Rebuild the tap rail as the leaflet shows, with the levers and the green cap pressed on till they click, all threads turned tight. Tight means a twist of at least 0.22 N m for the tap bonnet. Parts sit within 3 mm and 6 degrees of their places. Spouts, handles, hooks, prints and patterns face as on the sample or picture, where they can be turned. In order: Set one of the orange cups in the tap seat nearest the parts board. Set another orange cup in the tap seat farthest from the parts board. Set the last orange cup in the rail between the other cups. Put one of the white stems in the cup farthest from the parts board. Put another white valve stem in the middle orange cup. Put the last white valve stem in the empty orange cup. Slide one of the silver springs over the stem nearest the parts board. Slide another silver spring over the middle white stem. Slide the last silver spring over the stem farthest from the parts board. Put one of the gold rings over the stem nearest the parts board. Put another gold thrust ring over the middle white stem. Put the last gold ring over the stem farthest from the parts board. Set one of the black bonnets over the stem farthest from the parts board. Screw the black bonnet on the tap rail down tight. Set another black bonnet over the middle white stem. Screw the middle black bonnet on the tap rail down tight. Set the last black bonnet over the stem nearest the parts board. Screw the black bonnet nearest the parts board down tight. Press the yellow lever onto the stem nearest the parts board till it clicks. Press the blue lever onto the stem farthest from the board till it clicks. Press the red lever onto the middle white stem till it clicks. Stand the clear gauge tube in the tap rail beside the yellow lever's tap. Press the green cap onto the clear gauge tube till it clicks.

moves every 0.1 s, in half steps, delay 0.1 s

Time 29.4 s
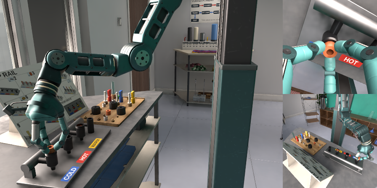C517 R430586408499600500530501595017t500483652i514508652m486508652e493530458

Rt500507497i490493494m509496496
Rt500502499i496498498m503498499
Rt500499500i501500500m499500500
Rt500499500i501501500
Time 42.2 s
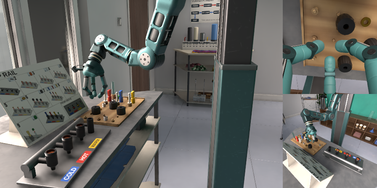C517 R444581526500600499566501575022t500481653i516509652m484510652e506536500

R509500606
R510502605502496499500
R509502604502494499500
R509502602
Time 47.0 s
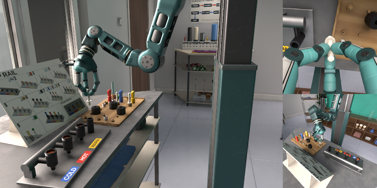C517 R439571493500600500563500577005t500491652i509505652m490506652e508538487

R488494396
R488494396500502500500
R488494396
R488494396
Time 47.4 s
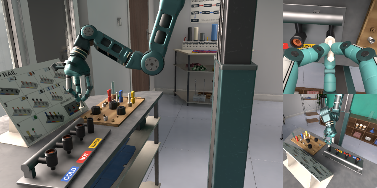C517 R437570470501600501564499577005t500491652i509505652m490506652e508539480

R488494396
R489494397498502501500
R489494397
R488494396
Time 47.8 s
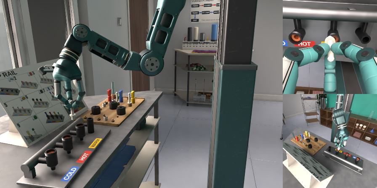C517 R434569447500600501565499576005t500491652i509505652m490506652e505537473

R488492396
R488492396498502501500
R488494396
R490494399
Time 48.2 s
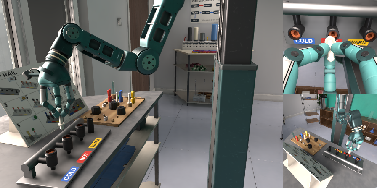C517 R431568424500600500565500576005t500491652i509505652m490506652e499534464

R489496406
R491510432
R495522460
R499516485498502501500
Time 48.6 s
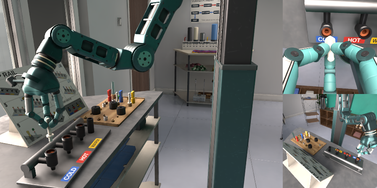C517 R430570409500600500565499576005t500491652i509505652m490506652e495530456

R501504497
hold
hold
R500512500503500501500
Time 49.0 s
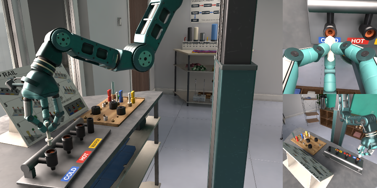C517 R430570408500600500566500575005t500491652i509505652m490506652e495530456

R499524498504500500500
R499528498
R498524501502500499500
R501520502
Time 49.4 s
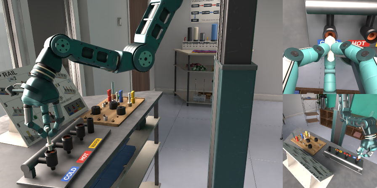C517 R430576408501600502566498575005t500491652i509505652m490506652e495530455

R501514502
R500512500i484492490
R500510500i484492490
R500506500i484492490
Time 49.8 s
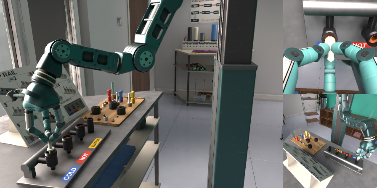C517 R430578408501600502566498575005t500491652i509505652m490506652e496530456

Ri484492490
Ri484492490
Ri484492490
R500500500i484493490
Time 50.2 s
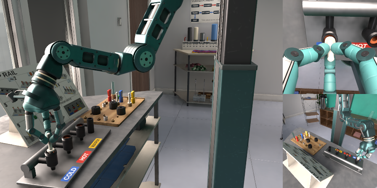C517 R430579408501600502566498575004t500491652i509505652m490506652e496530456

R500506500i484493490
R500512500i484493490
R500512500i484493491
R500510500t500509495i488494493m512494493
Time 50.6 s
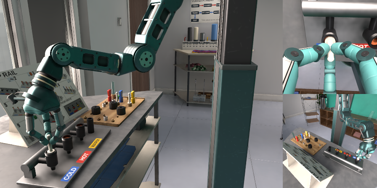C517 R430581408501600502566498575004t500491652i509505652m490506652e496530456

Rt500503499i496498498m504498498
Rt500499500i501500500m499500500
Rt500499500m499501500
Rt500498500i501501500m498501500
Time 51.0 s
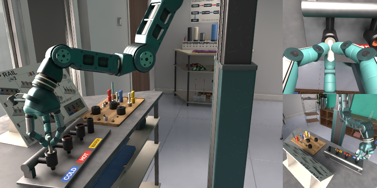C517 R430581408500600502566498575008t500489652i511506652m488507652e496531456

Rt500498500i502501500m498501500
Rt500493500i505503500m495503500
Rt500492500i506503500m495503500
Rt500494500m497502500
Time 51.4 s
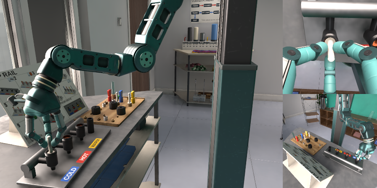C517 R430581408501600502566498575017t500484652i514508652m485509652e496531456

hold
R500496500
R500476500
R500452504
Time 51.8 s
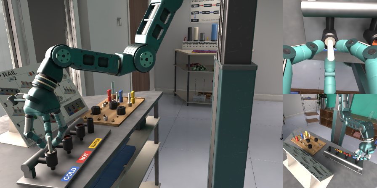C517 R430579408500600502566498575022t500481652i517510652m483510652e496530456

R503430519
R509420538500502500500
R516446569
R523480594
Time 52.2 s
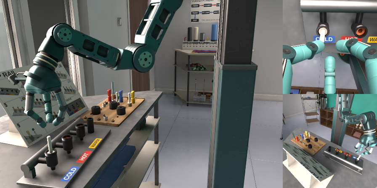C517 R431565416500600502567499574022t500481652i517510652m483510652e497532459

R525502607499502498500
R526510609
R525514607502502499500
R525516607502502499500
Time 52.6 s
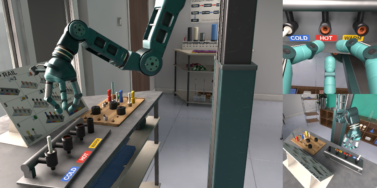C517 R437566440500600501568499574022t500481652i517510652m483510652e505537471

R525516607
R525514607500502500500
R523514608500504500500
R522514606
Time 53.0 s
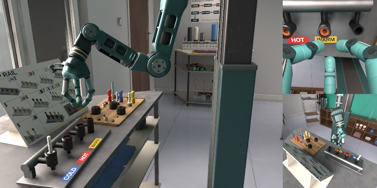C517 R442570464500600500569500572022t500481652i517510652m483510652e514540479

R524514605502502499500
R524514605502502499500
R525514607
R525514607502502499500
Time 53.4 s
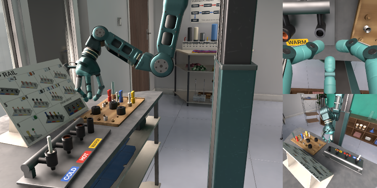C517 R448573487500600501570500571022t500481652i517510652m483510652e519541483

R525514607500504500500
R523514608
R523514608502502499500
R524514605502502499500
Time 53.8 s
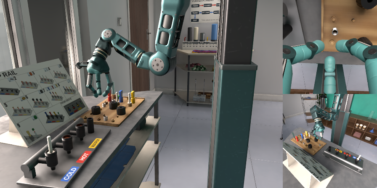C517 R453576511500600500571500570022t500481652i517510652m483510652e518540489

R524514605
R523512608502502499500
R525512607502504499500
R524512605
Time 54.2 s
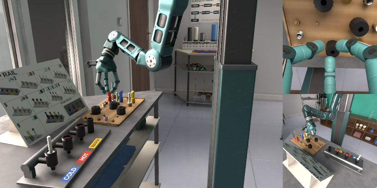C517 R458579534500600500573500569022t500481652i517510652m483510652e514538499

R524514605500502500500
R521512600
R518510581502502499500
R514506556502502499500
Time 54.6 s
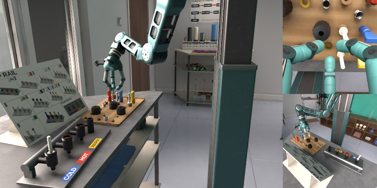C517 R463581555500600499574501568022t500481652i517510652m483510652e511533512

R508502528
hold
hold
hold
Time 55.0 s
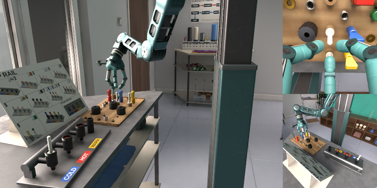C517 R464582559500600500574500567022t500481652i517510652m483510652e511532514

hold
hold
R499514503
R499528503
